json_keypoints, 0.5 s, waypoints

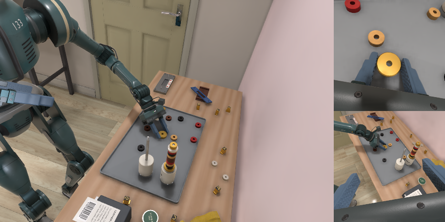R 379 -88 428, 31 77 -56, 94 -17 28, 110. L 512 322 20, 72 -21 -66, -28 -96 0, 41. Base. Camera 804 -300 758, -31 69 -66, 86 49 10
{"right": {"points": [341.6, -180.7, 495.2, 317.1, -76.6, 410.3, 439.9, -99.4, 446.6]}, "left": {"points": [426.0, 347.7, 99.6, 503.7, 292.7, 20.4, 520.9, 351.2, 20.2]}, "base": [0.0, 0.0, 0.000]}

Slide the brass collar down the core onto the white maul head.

{"right": {"points": [341.5, -180.7, 494.2, 317.1, -76.7, 409.3, 439.8, -99.4, 445.7]}, "left": {"points": [427.1, 325.3, 179.5, 506.1, 274.2, 100.3, 521.1, 325.1, 100.2]}, "base": [-0.4, 0.2, 0.000]}
